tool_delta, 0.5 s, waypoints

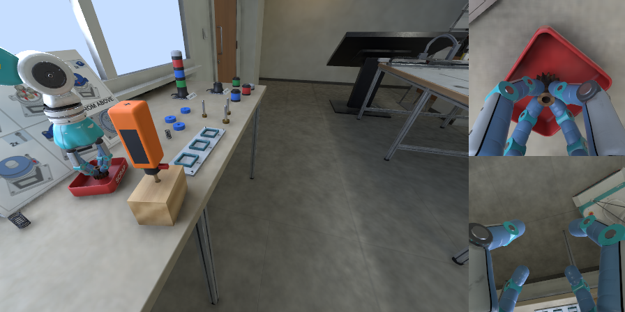R 490 -16 197, 1 100 -1, -97 1 -23, 62, tips 0 -37 123, 37 0 123, 0 38 123, -38 0 123. L -336 274 340, 0 100 -1, 0 1 100, 11, tips 0 12 122, 13 0 123, 0 -13 123, -11 0 123. Base. Head 0 35. Camera 1163, 0 58 82, 100 0 0

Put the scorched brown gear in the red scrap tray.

R500500500500500500501t500500500i500500500m500501500r499500500 L501500511500500500489t500492495i487502493m502512494r514502492 B500500500 E501500
